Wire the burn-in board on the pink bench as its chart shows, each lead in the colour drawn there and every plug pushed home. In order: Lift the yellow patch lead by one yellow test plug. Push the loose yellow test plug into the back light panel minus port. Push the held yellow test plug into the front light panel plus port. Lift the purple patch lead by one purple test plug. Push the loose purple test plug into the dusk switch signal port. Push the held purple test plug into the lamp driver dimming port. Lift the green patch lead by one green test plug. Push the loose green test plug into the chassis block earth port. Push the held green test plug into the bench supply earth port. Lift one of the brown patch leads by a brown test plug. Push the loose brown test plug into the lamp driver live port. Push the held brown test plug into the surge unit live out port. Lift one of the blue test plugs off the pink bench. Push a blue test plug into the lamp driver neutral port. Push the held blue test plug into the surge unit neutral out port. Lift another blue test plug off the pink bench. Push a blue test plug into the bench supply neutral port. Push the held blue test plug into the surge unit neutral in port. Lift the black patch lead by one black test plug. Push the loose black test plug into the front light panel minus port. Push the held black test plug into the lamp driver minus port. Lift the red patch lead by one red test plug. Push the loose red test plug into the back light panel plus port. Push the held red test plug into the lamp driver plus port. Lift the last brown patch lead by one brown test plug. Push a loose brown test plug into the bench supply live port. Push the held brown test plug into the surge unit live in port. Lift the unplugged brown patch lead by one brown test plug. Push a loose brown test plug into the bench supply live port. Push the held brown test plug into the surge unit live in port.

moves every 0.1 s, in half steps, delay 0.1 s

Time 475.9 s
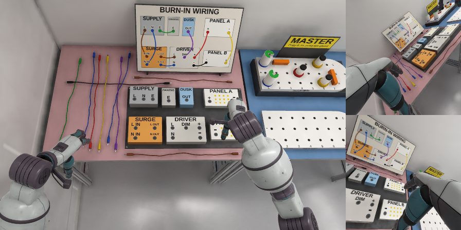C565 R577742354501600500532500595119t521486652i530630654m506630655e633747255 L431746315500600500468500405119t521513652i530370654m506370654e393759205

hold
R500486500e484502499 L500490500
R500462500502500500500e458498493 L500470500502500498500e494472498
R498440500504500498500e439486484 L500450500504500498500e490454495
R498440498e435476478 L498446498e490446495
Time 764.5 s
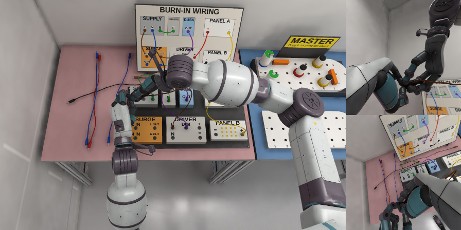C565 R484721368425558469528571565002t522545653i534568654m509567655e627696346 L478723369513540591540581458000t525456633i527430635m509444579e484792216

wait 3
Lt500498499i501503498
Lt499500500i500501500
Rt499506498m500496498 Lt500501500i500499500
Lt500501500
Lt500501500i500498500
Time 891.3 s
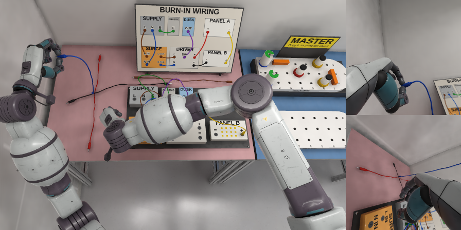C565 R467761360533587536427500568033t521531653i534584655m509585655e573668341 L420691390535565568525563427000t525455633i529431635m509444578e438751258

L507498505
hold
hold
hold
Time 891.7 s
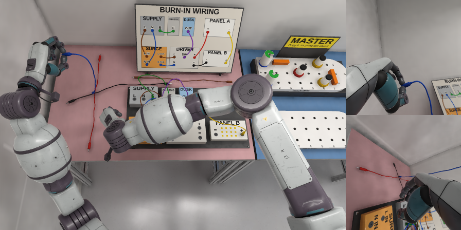C565 R467761360533587536427500568033t521531653i534584655m509585655e573668341 L423691392535565567524563426000t525455633i529431635m509444578e439751259

hold
hold
hold
hold
R482508508503498503500
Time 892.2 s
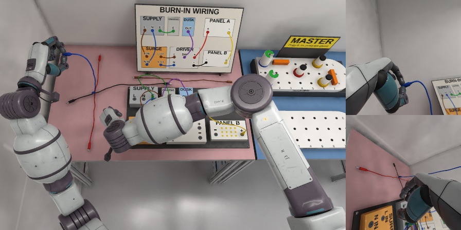C565 R467761360533587536427500568033t521531653i534584655m509585655e573668341 L423691392535565567524563426000t525455633i529431635m509444578e439751259

R461516520508496507500
R430528534515492512500e477578494
R409534545520488516500e480632490
R395546553523486519500e478668479
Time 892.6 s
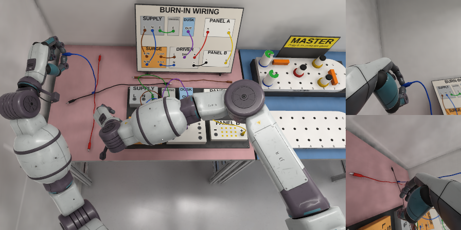C565 R457765365527586543424491565033t521531653i534584655m509585655e570674340 L423691392535565567524563426000t525455633i529431635m509444578e439751259

R388546561526484522500e470668459
R390548566528484523500e466662443
R400550569530482524500e464652431
R428556584530484524500e473618441
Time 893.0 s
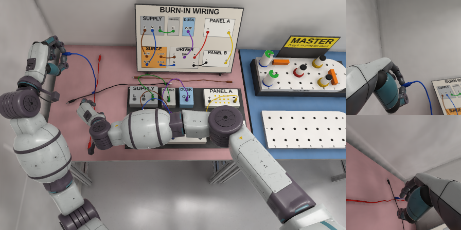C565 R434774378511581558421472555033t521531653i534584655m509585655e563707333 L423691392535565567524563426000t525455633i529431635m509444578e439751260

R459558600528484523500
R482554600522486517500
R493548587515490512500
R500544570510494508500
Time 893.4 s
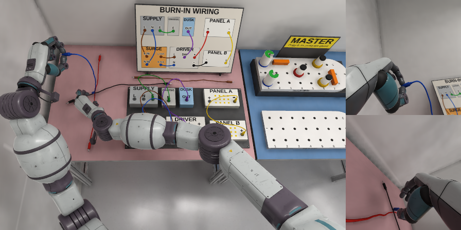C565 R425784397497572570421456542033t521531653i534584655m509585655e556724323 L423691392535565567524563426000t525455633i529431635m509444578e439751260

R503540556
R502534546
R501526539
R502516524
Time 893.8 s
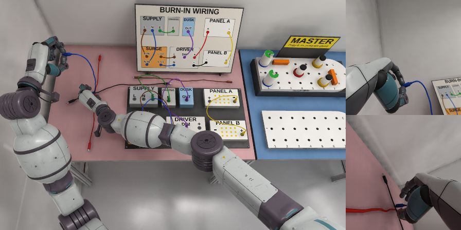C565 R425792408494570572421453539033t521531653i534584655m509585655e549726317 L422691392535565567524563426000t525455633i529431635m509444578e439751259

hold
R500500500
hold
hold
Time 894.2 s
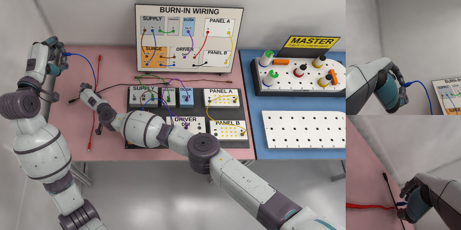C565 R425793410494569572421452539033t521531653i534584655m509585655e546727314 L423691392535565567524563426000t525455633i529431635m509444578e439751260

hold
hold
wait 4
R501502498
R502506494t500503500i500497500m500498500
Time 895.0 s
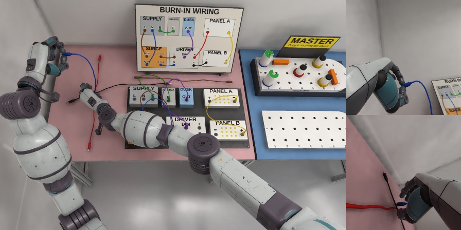C565 R425793410494569572421452539033t521531653i534584655m509585655e546727314 L423691392535565567524563426000t525455633i529431635m509444578e439751260

Rt500506500i500494500m500495500 Lt504489496i500511493
Rt500506500i500494500m500495500
Rt500505500i500494500m500495500
Rt500504500i500494500m500495500
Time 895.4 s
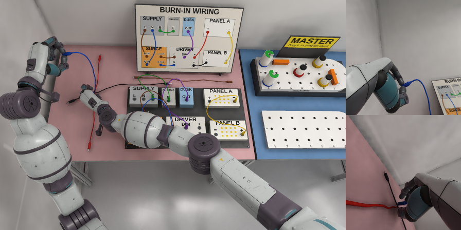C565 R425794410494569572421452539023t522536653i534579655m509581655e547727314 L423691392535565567524563426000t526455633i527431635m509444578e439751260

Rt500504500i500494500m500495500
Rt500504500i500494500m500495500
Rt500504500i500494500m500495500
Rt500505500i500494500m500494500
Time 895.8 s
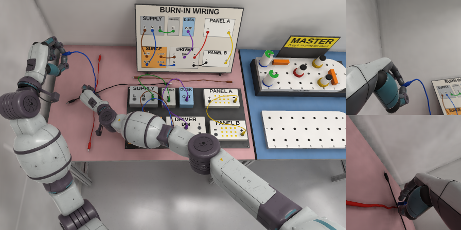C565 R425794410494569572421452539012t522541653i534572655m509574655e547727314 L423691392535565567524563426000t526455633i527431635m509444578e439751260

Rt500505500i500494500m500494500
Rt500502500m500497500
Rt500504499i499498499m500499499
Rt500507497i499498498m500497497
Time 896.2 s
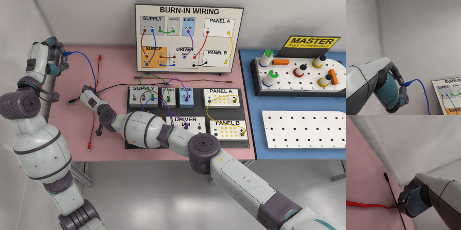C565 R425794410494569572421452539003t522544654i534566655m509570656e547727314 L423691392535565567524563426000t526455633i527431635m509444578e439751260

Rt500510496i499497498m500495497
hold
Rm499494498
hold
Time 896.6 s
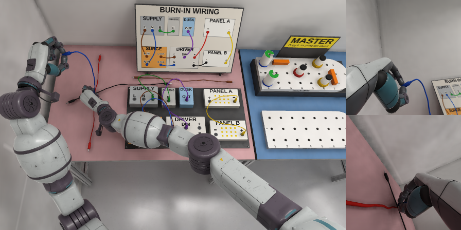C565 R425794410494569572421452539000t522547652i534564654m509570654e547727314 L423691392535565567524563426000t526455633i527431635m509444578e439751260

hold
hold
hold
hold
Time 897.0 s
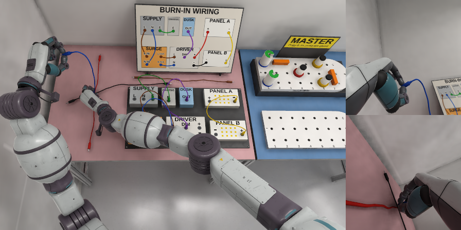C565 R425794410494569572421452539000t523547652i534564654m508569655e547727314 L423691392535565567524563426000t526455633i527431635m509444578e439751260

hold
R500480500496500499500
R500456500491500497500e520468533 L502502501
R505422504484502492500 L515510501504496500500
R515404501477502487500 L529526502508490501500t501489495
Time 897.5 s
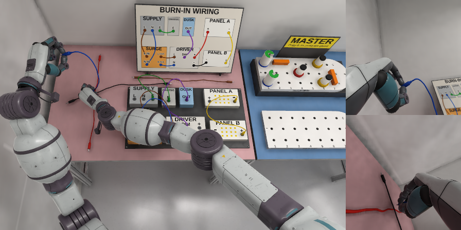C565 R425788410495572569421455541000t523547652i534564654m508569655e549725317 L423691392535565567524563426000t526455633i527431635m509444578e439751260

R543400494468504482500 L550552504513484500500
R573408488463504480500t498507498m500494497e579422576 L562568506519480501500
R602436482463502480500e597436572 L571588509525476501500
R619468478465502480500e607458561 L571600509527474502500
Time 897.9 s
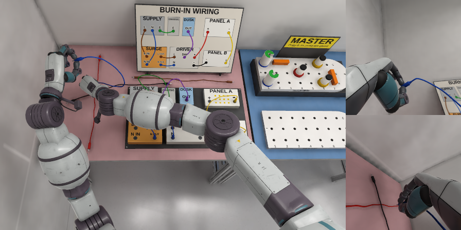C565 R436770408506585553418474551000t522547652i533564654m509569654e560711330 L432701393527557577532571437000t525455633i527431635m509444578e450763255

R626490476468504482500e608476548 L561600508525474501500e621584451
R621494479469504484500e601482539 L547588507521476501500e583560448
R608496485477504487500e592486528 L532560505516482502500e546536455
R596506489483502489500e580494519 L523544502510488502500e526522469
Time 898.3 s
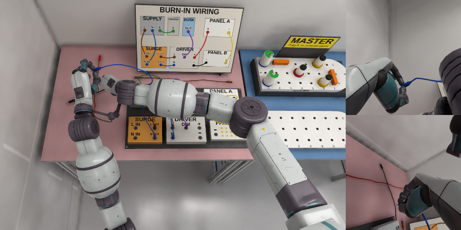C565 R461768402516592535417493555000t522546653i533564654m509569654e582705341 L443719395513544589541580455000t525455633i527431635m509444578e473780246

R586518493488502493500e572500514 L510524502506494500500e513510483
R577518499491502495500i500499500 L504510501e506504496
R568518500 Le502500501
R562522500
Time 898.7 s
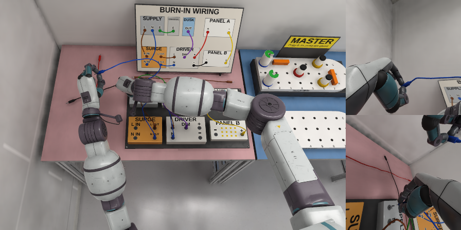C565 R478770401520594529417500556000t522547653i534564654m509569654e598704344 L445723396509540591542581460000t525455633i527431635m509444578e476783242

R553520500t497506498i499500500m500495498
R540512502498500499500t500505499i499498500m500497499
R523506502
R508502501i500498499
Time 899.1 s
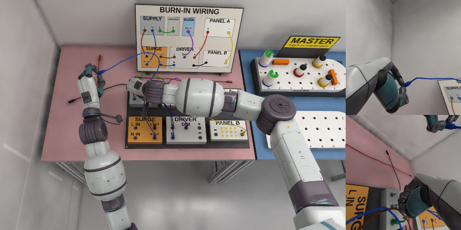C565 R488773400520594528417501556000t522546653i533564655m509569655e609706345 L445723396509540591542581460000t525455633i527431635m509444578e476783242

Rt499507498i500498499m500496498
hold
hold
R500510496494500500500
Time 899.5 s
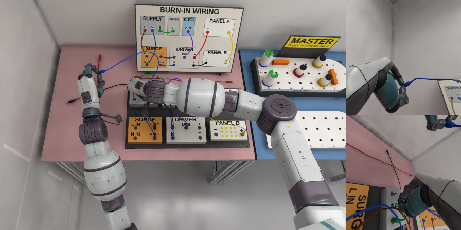C565 R488774401520594528417501556000t523546653i534563654m509570655e610707345 L444723396509540591542581460000t525455633i527431635m509444578e476783242

R500520494489500500500
R500524496489500500500
R499520502494500500500
R498514506
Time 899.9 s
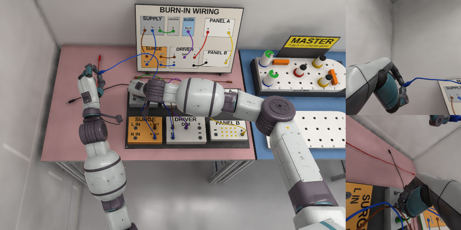C565 R488777399520595523417504556000t523546653i534563654m509570655e609708344 L445723396509540591542581460000t525455633i527431635m509444578e476783242

R498512506
R500510504
R500510500
R501508498
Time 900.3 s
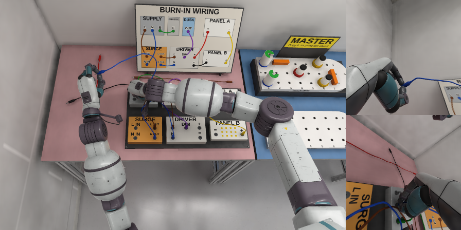C565 R488780400520595522417505556000t523546653i534563654m509569655e608709344 L445723396509540591542581460000t525455633i527431635m509444578e476783242

hold
Rt500507498i499497499m500495498
Rt500508498
Rt500509497
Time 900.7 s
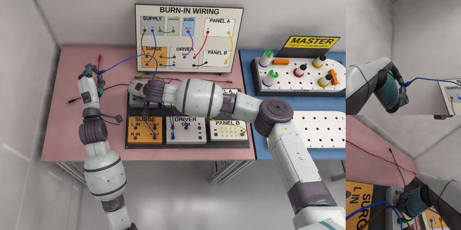C565 R488780400520595522417505556000t523546653i534563654m509569654e608710344 L445723396509540591542581460000t525455633i527431635m509444578e476783242

hold
hold
R502508501t500512496i499496498m499493497
R502516501t501518494i498493497m499490496
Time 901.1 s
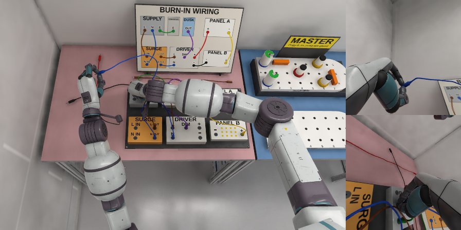C565 R488780400520595522417505556000t523547653i533563654m509569654e608710344 L445723396509540591542581460000t525455633i527431635m509444578e476783242

R502522501t501521492i498492496m499489495
R502522501
R503526499e501506498
R503530499i498495498
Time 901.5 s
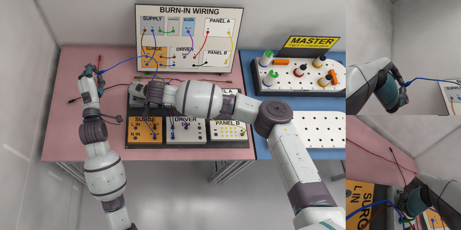C565 R488783400520595522417504556000t523549652i533559652m509569654e608711343 L445723395509540591542581460000t525455633i527431635m509444578e476783242

R502522501 Lt501490496
hold
hold
R503520503
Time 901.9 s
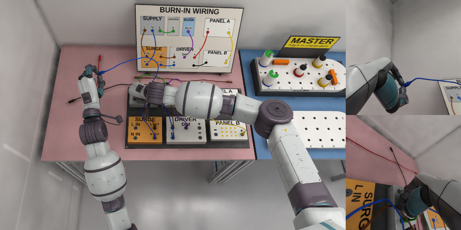C565 R488784400520595523417504556000t522548652i532559652m509569654e608711343 L445723395509540591542581460000t525455633i527431635m509444578e476783241

hold
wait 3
R502516501t502517494i499497499m499491496
R501514503t501506497i501507501m500499498
R501510503t500492500i501512501m500508500
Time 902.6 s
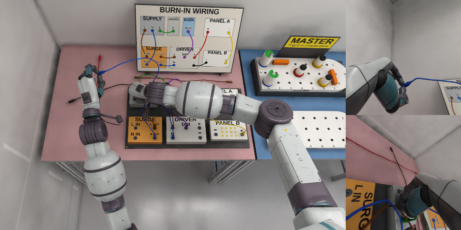C565 R488784400520595522417504556000t522548652i533559653m509569654e608711343 L445723395509540591542581460000t525455633i527431635m509444578e476783242

R499506502t499487501i501515502m501511501
R499500502t499486502i501513501m500510501
R497494501t499493501i501517502m500505501
R500494500i500513501m500501500
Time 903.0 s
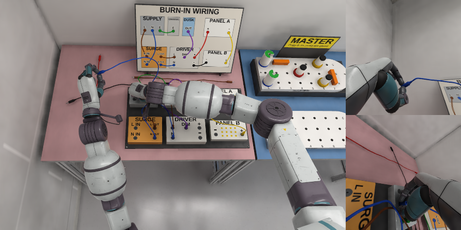C565 R488784400520595522417505556018t521538653i533572653m509580654e608711343 L445723396509540591542581460000t525455633i527431635m509444578e476783242

R500494500i500505501
Ri500498500m500499500
hold
Ri500498500
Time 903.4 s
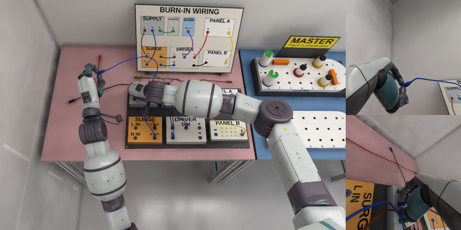C565 R488783400520595522417505556026t521535653i534582654m509581654e608710343 L445723396509540591542581460000t525455633i527431635m509444578e476783242

R499502497
hold
R499498497
R496482492
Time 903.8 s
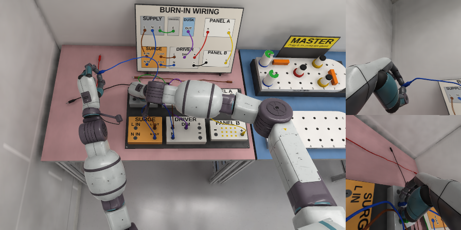C565 R488783400520595522417505556025t521535653i534580654m509580655e608711343 L445723396509540591542581460000t525455633i527431635m509444578e476783242

R492462482497504501500
R490442462490516505500e502478507
R495434445479530509500e506480507
R500432436474540514500e509486503
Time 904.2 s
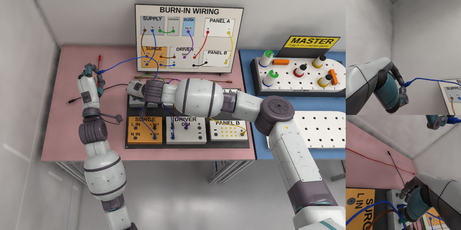C565 R486774395519597517421505562024t521535653i534580654m509580655e608708344 L445723396509540591542581460000t525455633i527431635m509444578e476783242

R506436438469546514500
R502436448469548514500t501500500
R497436456467548513500
R488432470467548513500
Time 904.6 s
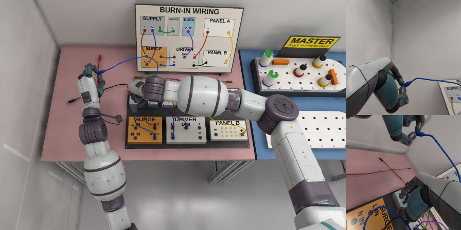C565 R486760382509599492443512582024t521536653i534580654m509580655e610706345 L445723396509540591542581460000t525455633i527431635m509444578e476783242

R481426487467550513500t500498500i500502500m500502500e477484504
R474422501467550513500e469480503
R471420510469548514500e463478503
R467416515468546516500e460478500
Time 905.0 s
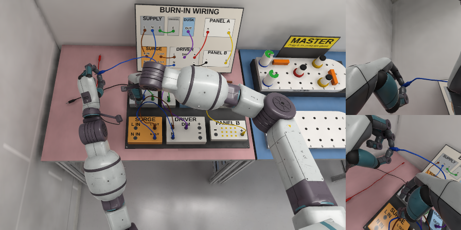C565 R481745379492595470472527592028t521534653i534582654m509582655e606704345 L445723396509540591542581460000t525455633i527431635m509444578e476783242

R468416518468548516500 Lt500490496
R466418517468548516500
R467420515469548514500
R467418515469548514500
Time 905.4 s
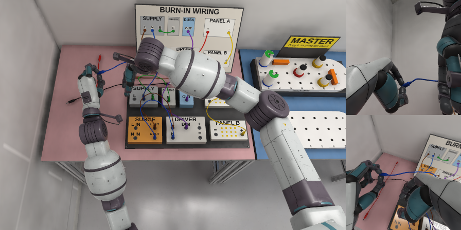C565 R474727382469584456499546589028t521534653i534582654m509582655e598700345 L445723396509540591542581460000t524455633i527431635m509444578e476783242

R465418519471548515500
R459426530471546515500e454466498
R454440543474542514500
R452464561482530508500
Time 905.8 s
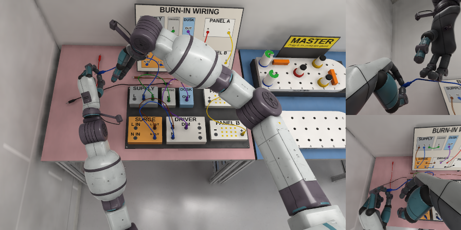C565 R465711387445570454521565574028t521534653i534582654m509582655e589695345 L445723396509540591542581460000t524455633i527431635m509444578e476783242

R453488570490516505500
R460504562
R473510545
R488506526504502501500 L500500500500502500500
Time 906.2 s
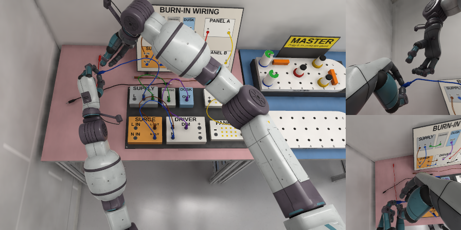C565 R456708399438564455526571566028t521534653i534582654m509582655e575687342 L444723396509540591542581460000t524455633i527431635m509444578e477783242

hold
hold
hold
L500500500
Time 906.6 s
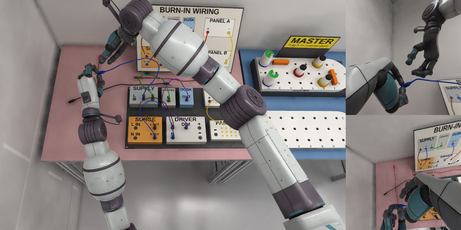C565 R455708401438565456526570566028t521534653i534582654m509582655e572685341 L445723396510540591542581460000t524455633i527431635m509444578e475783241

hold
hold
hold
hold
R496520494501502503500
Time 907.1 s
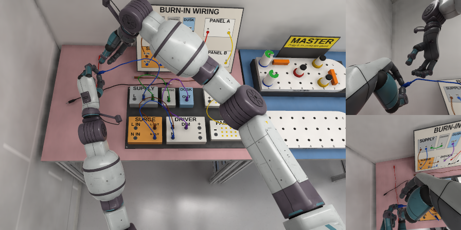C565 R455709401438565456526570567028t521534653i534582654m509582655e572686341 L444723396510540591542581460000t524455633i527431635m509444578e475783241

R492540488502504505500
R487554482502506507500
R485546482500506506500
R484538481e508528496
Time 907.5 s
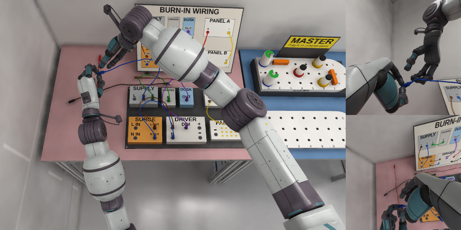C565 R454715399435564459525570567028t521534653i534582654m509582655e575692341 L444723396510540591542581459000t524455633i527431635m509444578e475783241

R485532484e501516496
R490518488
hold
hold
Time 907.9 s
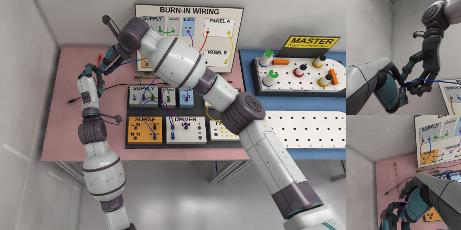C565 R451721396433562459525570566028t521534653i534582654m509582655e575697341 L444723396510540591542581460000t524455633i527431635m509444578e475783241

Rt500502500i500499500m500498500
Rt500505500i500496500m500495500
Ri500496500m500495500
Rt500504500i500495500m500495500
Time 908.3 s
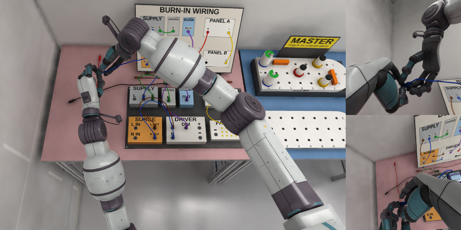C565 R451721396433562459525570566024t521536653i534581654m509580655e575697341 L445723396510540591542581460000t524455633i527431635m509444578e475783241

Rt500504500i500495500m500495500
Rt500504500i500495500m500495500
Rt500504500i500495500m500494500
Rt500504500i500495500m500494500
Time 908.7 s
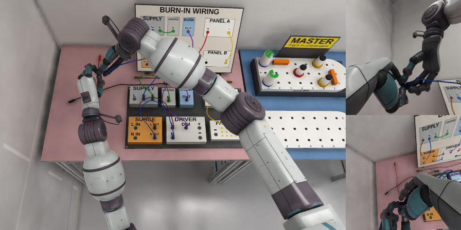C565 R451721396433562459525570566013t522541653i534574655m509573655e575697341 L445723396510540591542581460000t524455633i527431635m509444578e475783241

Rt500504500i500495500m500494500
Rt500504500i500495500m500500499
Rt500499500i500494500
Rt500503499i499499499m500496498
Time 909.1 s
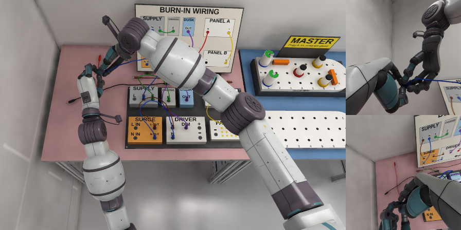C565 R451721396433562459525570566005t522544654i534569655m509569655e575697341 L444723396510540591542581460000t524455633i527431635m509444578e475783241

Rt500507498i499498498m500493498
R498500499
Rt501508498
hold
